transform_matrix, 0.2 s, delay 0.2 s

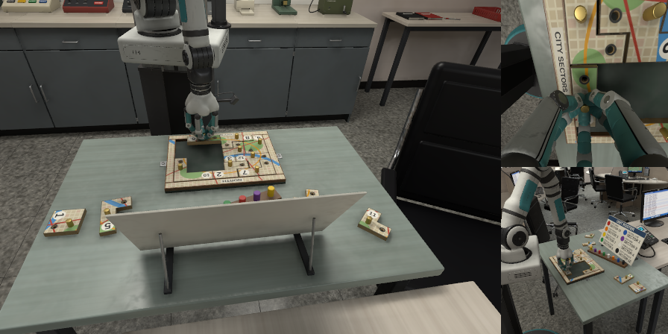R 308 185 44, -1 0 -100, 73 -68 -1, 8, tips 0 -10 146, 10 -3 146, 7 11 146, -8 11 146, -11 -3 146. Base. Camera 1134 364 568, -79 -2 -62, -6 100 4
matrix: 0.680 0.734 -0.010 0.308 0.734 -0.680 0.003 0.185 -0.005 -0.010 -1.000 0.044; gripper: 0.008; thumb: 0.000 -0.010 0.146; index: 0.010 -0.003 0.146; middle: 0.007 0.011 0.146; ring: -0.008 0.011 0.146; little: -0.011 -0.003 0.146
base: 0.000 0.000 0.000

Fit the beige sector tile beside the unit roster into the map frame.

matrix: 0.679 0.734 -0.009 0.306 0.734 -0.679 0.004 0.186 -0.004 -0.009 -1.000 0.037; gripper: 0.000; thumb: 0.000 0.005 0.137; index: -0.011 0.002 0.132; middle: -0.006 -0.005 0.134; ring: 0.005 -0.007 0.133; little: 0.008 0.005 0.133
